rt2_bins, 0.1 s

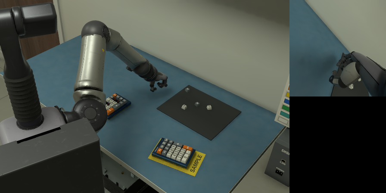R 367 -580 847, 1 -5 -100, 21 -98 5, 9, tips 15 24 91, 15 54 92, 6 37 62, -8 34 55. Base. Camera -682 65 1787, 68 -38 -62, -48 -88 1

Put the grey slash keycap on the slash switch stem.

0 124 109 127 130 129 125 228 128 128 128 128 128 128 128 128 128 128 128 128 128 128 128
